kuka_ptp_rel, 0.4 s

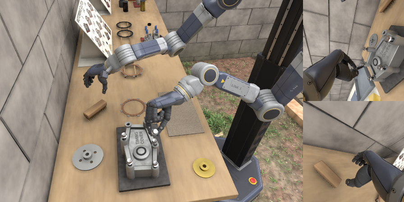R joints 32 43 -47 70 -12 -80 68, 622 -369 89, 12 -12 -99, 54 -82 17, 63, tips 15 8 125, 21 85 125, 4 86 125, -13 86 122, -27 88 109. L joints -36 26 6 92 -31 -61 -17, 589 24 172, 53 41 -74, -78 59 -23, 1, tips 16 -34 124, 16 -55 125, 7 -44 66, -10 -41 59, -21 -41 54. Torso joints 673. Base. Camera 850 390 718, -42 -60 -68, -83 56 1

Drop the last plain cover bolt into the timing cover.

R: PTP_REL {A1 20.74, A2 -9.14, A3 -1.49, A4 13.56, A5 8.87, A6 15.11, A7 -26.13}
R: GRIP(62.2)
L: PTP_REL {A1 -9.54, A2 10.57, A3 -4.98, A4 -23.30, A5 -20.22, A6 -1.87, A7 11.89}
L: GRIP(0.5)
L: SET_index({index_x 0.8, index_y 0.5, index_z 0.6})
